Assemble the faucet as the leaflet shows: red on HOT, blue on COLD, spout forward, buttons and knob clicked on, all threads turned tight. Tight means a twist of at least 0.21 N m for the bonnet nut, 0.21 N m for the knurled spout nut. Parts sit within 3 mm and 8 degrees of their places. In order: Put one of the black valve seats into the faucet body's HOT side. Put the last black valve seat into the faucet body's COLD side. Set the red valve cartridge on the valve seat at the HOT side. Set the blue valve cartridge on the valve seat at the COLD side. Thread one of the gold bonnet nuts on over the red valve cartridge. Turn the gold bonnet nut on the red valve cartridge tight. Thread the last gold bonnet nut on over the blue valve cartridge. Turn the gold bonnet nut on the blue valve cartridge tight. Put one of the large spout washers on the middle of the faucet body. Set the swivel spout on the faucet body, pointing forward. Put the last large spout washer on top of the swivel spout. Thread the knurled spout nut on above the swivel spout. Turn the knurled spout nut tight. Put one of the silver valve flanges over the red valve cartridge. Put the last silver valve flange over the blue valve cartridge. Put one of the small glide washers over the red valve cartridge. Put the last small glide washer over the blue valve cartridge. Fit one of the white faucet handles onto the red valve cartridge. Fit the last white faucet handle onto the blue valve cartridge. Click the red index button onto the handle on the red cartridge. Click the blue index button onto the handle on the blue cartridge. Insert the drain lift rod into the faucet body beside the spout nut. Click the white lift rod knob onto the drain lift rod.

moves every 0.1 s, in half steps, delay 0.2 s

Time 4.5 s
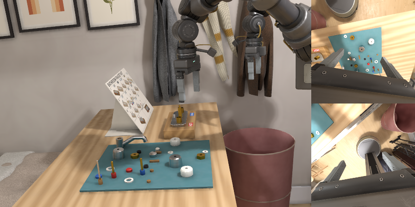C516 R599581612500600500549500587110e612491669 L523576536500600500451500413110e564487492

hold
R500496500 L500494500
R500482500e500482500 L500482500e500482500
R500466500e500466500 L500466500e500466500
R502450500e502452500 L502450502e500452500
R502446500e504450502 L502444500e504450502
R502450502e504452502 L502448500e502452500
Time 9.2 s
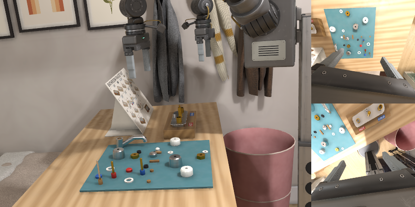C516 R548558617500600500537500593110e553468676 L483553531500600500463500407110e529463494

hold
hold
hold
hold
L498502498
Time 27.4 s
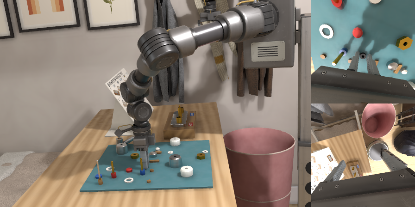C516 R574546729500600500599500486110e631471750 L478642545500600500514500599017e500531506

hold
L504474506
L507448518
L517432551
L532436586
L540448616
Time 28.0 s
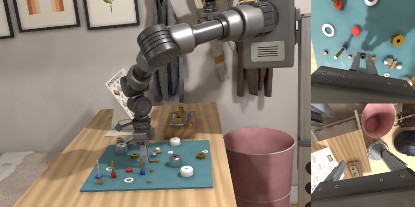C516 R573546728500600500599499486110e631471750 L479636547500600500514500599017e501528505

L543458632
L547468637
L547470635e470488621
L547470633
L547470635
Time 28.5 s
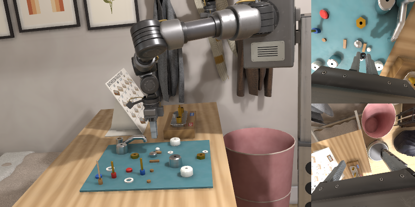C516 R573546729501600500599499486110e631471750 L489624577500600500514500599017e494524522

L549470635
L547470635
L547470635
L547470635
L549470635e531474634
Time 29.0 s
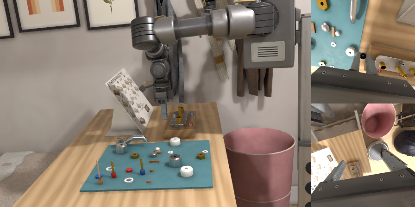C516 R574546729500600500599500486110e631471749 L501617611500600500514500599017e491521554

L547470633e543460634
L547470637e555466633
L545476635e562480623
L545494627
L540514612
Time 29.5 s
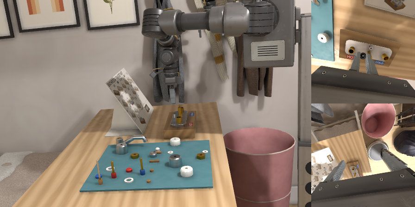C516 R574546729501600500599499486110e631471750 L513610645500600500514500599017e500515588

L530544584
L517560553
L507558522
L502546508
L498524500
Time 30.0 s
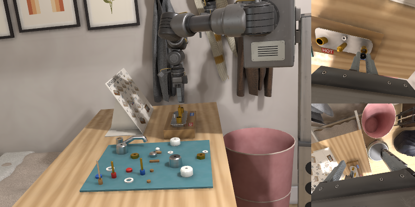C516 R574546729500600500599500486110e631471750 L521617667500600500514500599017e515521611

L500510498
hold
hold
hold
hold
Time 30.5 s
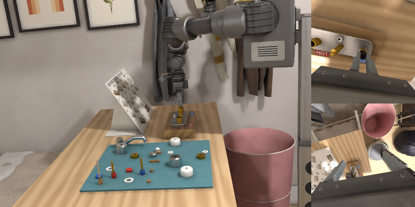C516 R574546729500600500599500486110e631471750 L521622667500600500514500599017e517525612

hold
L498502500
L500506500
L500510500
L500512498
L500512498
L500512498
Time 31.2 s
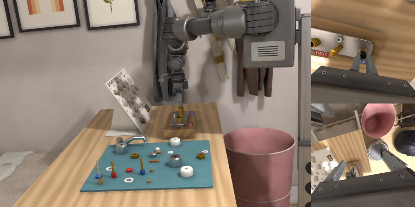C516 R574546729500600500599500486110e631471750 L520623667500600500514500599017e517526613

hold
hold
L500502500500500500510
hold
hold
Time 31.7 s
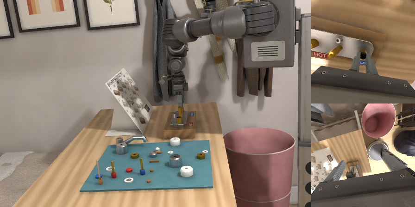C516 R574546729500600500599500486110e631471750 L520625667500600500514500599017e518528613

hold
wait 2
L500478496
L496452492
L485432473
L473434449500500500493
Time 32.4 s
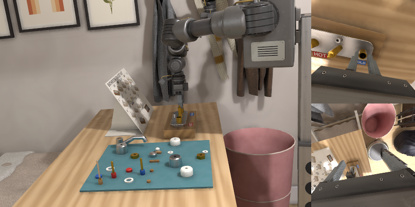C516 R574546729500600500599500486110e631471750 L520622667500600500514500599027e516525612

L456452414
L444472389
L436492377
L434500374
L435506372
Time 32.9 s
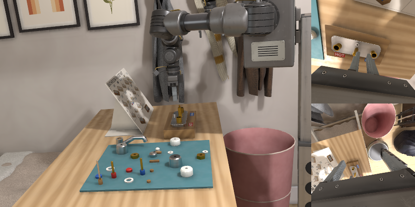C516 R574546729500600500599500486110e631471750 L511610649499600500514500599020e501516591

L437506373
L436506375
L438506377
L436506375
L436506375
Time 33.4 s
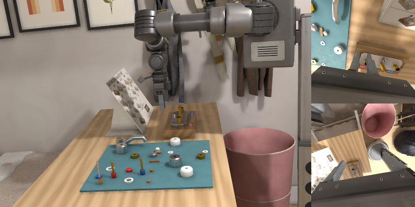C516 R574546729500600500599500486110e631471750 L495611618500600500514500599020e491516560

L436506375e500488388
L436506377
L436506377
L436506377
L436506377
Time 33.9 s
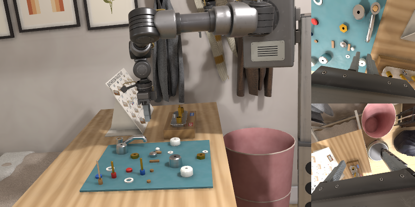C516 R573546729500600500599500486110e631471750 L480613590500600500514500599020e491514537

L436506375
L436506375e522498431
L436506377e519496445
L440512383
L444518387
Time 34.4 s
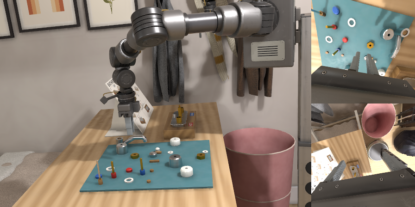C516 R573546728500600500599500486110e631471750 L464615558500600500514500599020e496515515

L453530405e509532476
L462536430e503538490
L478538459
L489532479
L498520494
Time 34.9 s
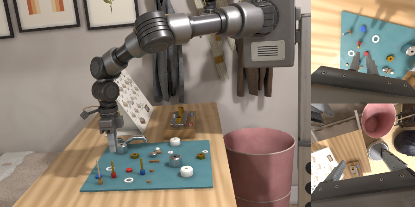C516 R574546728500600500599500486110e631471750 L452620533500600501514499599020e498519508

L500508500
hold
hold
hold
hold
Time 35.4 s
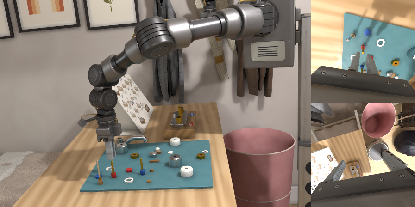C516 R574546729500600500599500486110e631471750 L450625530500600500514500599020e498522509

hold
L498514500
L496528500
L496536500
L496536500
L498534498
L498528500
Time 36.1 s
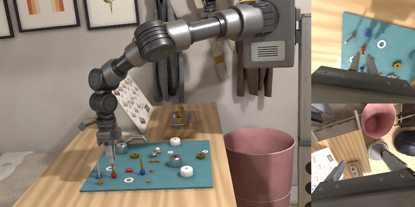C516 R574546729500600500599500486110e631471750 L450629531500600500514500599020e498526511

L500520500
L500512500
L500506500
L500502500
hold
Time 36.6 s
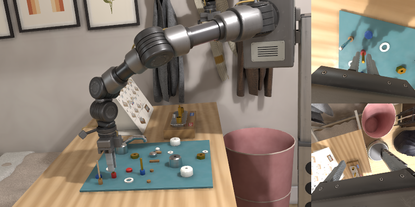C516 R574546729500600500599500486110e631471750 L449636530500600500514500599020e497530513

L500500500500500500486
hold
hold
hold
hold
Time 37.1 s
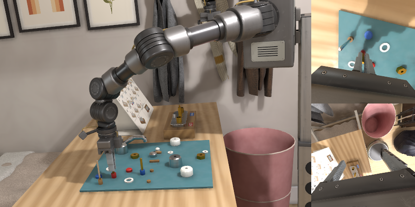C516 R574546729500600500599500486110e631471750 L449636530500600500514500599007e497530513

hold
L504478502
L509458511
L526448539
L546454571
L565462596
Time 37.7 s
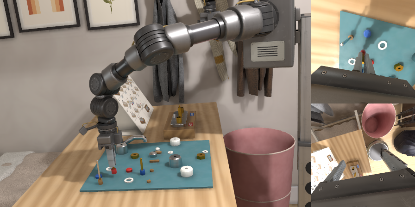C516 R573546729501600500599499486110e631471750 L450631532500600500514500599007e498528511

L574472610e491480518
L578476618e486482533
L578480618
L578480620
L578480618
